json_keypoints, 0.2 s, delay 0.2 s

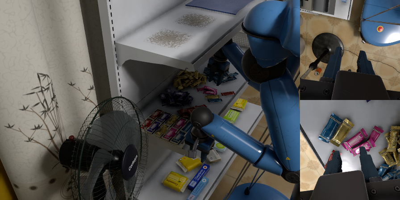R 441 -304 797, 13 1 -99, 99 -11 13, 37. L 265 199 788, 11 -18 -98, -99 -2 -10, 33. Base. Camera -126 999 1669, 49 -65 -57, -82 -57 -5
{"right": {"points": [424.9, -305.1, 916.0, 412.6, -301.2, 793.3, 468.7, -307.5, 800.7]}, "left": {"points": [252.3, 219.9, 905.0, 238.7, 198.3, 784.8, 291.2, 199.2, 790.3]}, "base": [0.0, 0.0, 0.000]}

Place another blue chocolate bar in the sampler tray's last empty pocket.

{"right": {"points": [433.2, -400.0, 915.9, 418.3, -397.6, 793.5, 474.2, -405.5, 799.7]}, "left": {"points": [252.5, 219.8, 905.0, 238.8, 198.2, 784.8, 291.4, 199.2, 790.3]}, "base": [0.0, 0.1, 0.000]}
